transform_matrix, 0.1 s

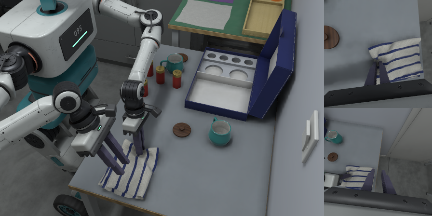R 451 -360 219, 42 1 -91, 0 -100 -1, 26. L 415 -160 18, 10 -17 -98, 0 -98 17, 10. Base. Camera 717 -773 945, -23 65 -72, 95 32 -1
right matrix: 0.907 0.004 0.421 0.451 0.001 -1.000 0.007 -0.360 0.421 -0.006 -0.907 0.219; gripper: 0.026
left matrix: 0.995 -0.004 0.104 0.415 0.014 -0.985 -0.172 -0.160 0.103 0.173 -0.980 0.018; gripper: 0.010
base: 0.000 0.000 0.000

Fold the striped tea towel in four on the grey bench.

right matrix: 0.907 0.004 0.421 0.451 0.001 -1.000 0.007 -0.360 0.421 -0.005 -0.907 0.219
left matrix: 0.995 -0.002 0.100 0.415 0.028 -0.952 -0.305 -0.162 0.096 0.306 -0.947 0.019; gripper: 0.026
